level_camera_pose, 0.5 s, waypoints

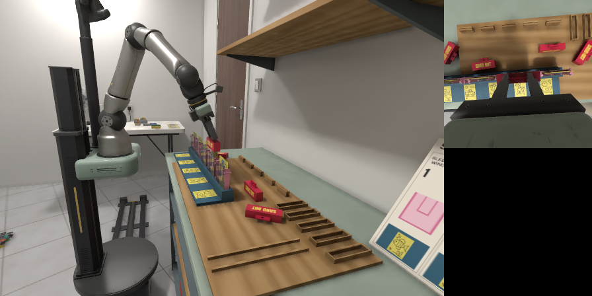R -31 167 814, 39 91 13, 32 0 -95, 39. Base. Camera 364, 1 26 97, 100 -3 0
R492542454539591513532500405039 B500500500

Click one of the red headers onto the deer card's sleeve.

R492548454539591513532500405030 B500501500
